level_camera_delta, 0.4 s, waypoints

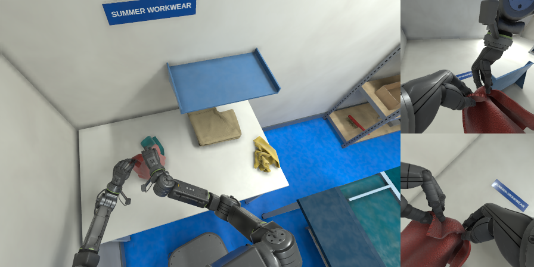R -200 898 362, -32 74 59, -36 -67 65, 3, tips 8 34 105, 18 48 107, 3 51 108, -11 40 102, -23 42 92. L -251 908 322, 44 27 86, -12 96 -24, 0, tips 13 -31 106, 19 -44 106, 2 -41 106, -10 -39 102, -23 -40 91. Base. Camera 1214, 5 88 47, 100 -6 0

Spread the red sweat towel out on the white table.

R500500500500500500497t506522491i499488495m501490495r500500500l500500500 L499498501499502501500t505462479i496523489m502510494 B500500500
